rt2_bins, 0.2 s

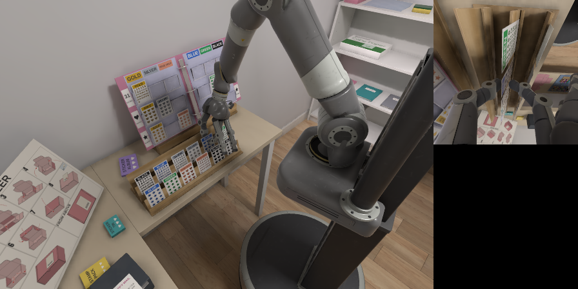R 511 38 864, 8 37 -93, -98 21 0, 12, tips 0 -19 176, 30 125 157, 0 17 178, -30 125 157. Base. Camera 8 639 1558, 44 -58 -68, -81 -59 -3

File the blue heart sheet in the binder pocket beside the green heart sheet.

0 128 128 128 128 128 128 254 128 130 128 128 128 128 128 126 128 128 128 128 128 128 128
